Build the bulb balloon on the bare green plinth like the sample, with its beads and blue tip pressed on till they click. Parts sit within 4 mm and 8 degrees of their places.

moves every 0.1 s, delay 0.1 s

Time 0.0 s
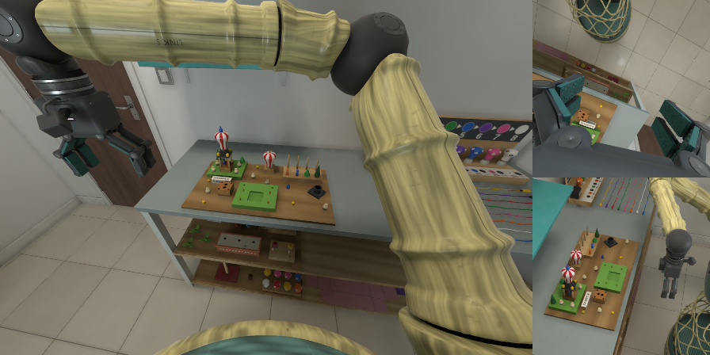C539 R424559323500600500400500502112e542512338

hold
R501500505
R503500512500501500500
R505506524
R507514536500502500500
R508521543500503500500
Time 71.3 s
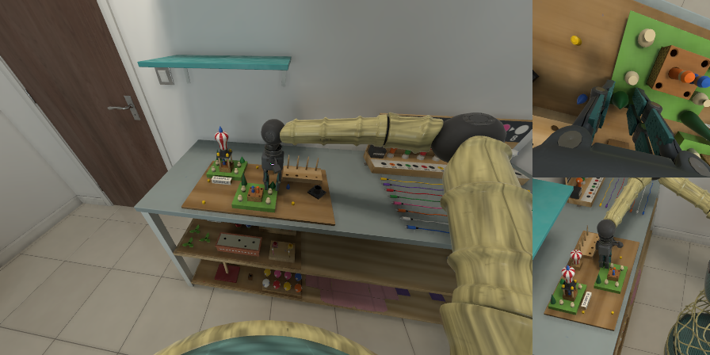C539 R507627392500600499401500515032e614551341

R502467504
R506462512
R512467525
R518475536499500500490
R521481541
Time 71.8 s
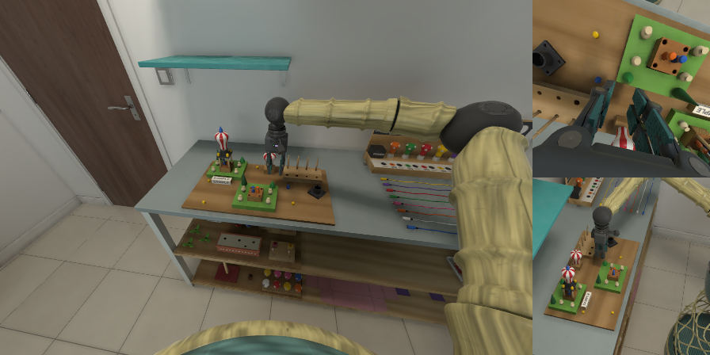C539 R512610400500600499401500515032e614545339

R521486542
R521489542
R521493542
R520497541501500499500
R517502534
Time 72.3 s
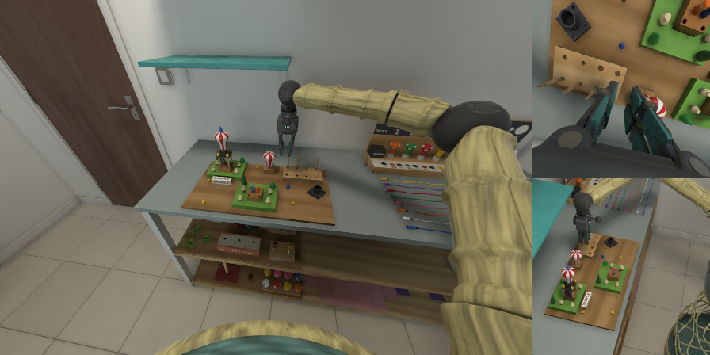C539 R524604423499600498401500515022e611545340

R512507524
R506510513
R502508505
R500504501
hold
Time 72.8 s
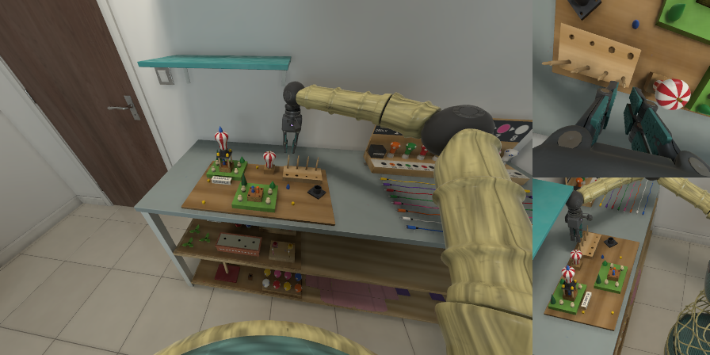C539 R528607432500600498401500515022e607548343

hold
hold
R499504500
R499509499
R499515499
R500517500
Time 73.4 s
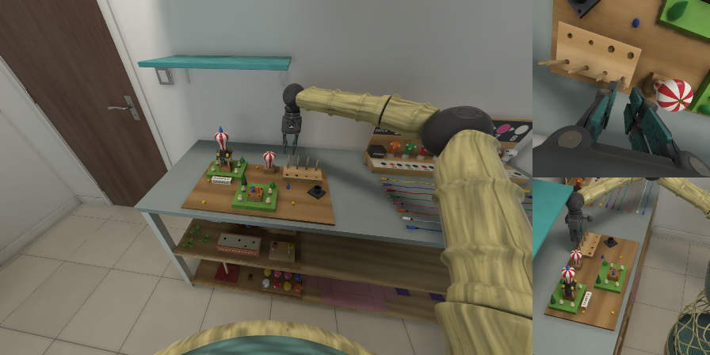C539 R528609432500600499401500515022e608549343

R500518500
R499517500
R499513500e502509501
R500507500e502507501
hold
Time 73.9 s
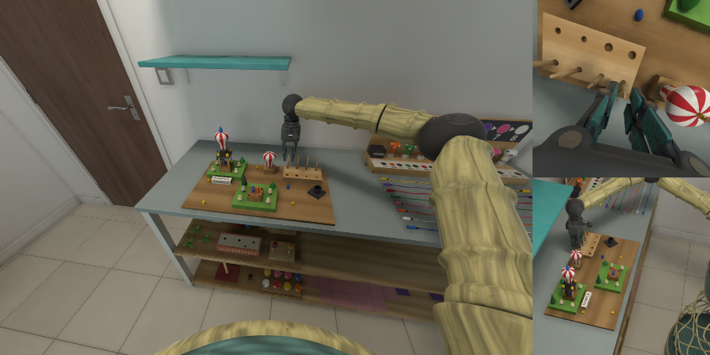C539 R528618432500600499401500515022e608553344

hold
R499500499500500500478
hold
hold
hold
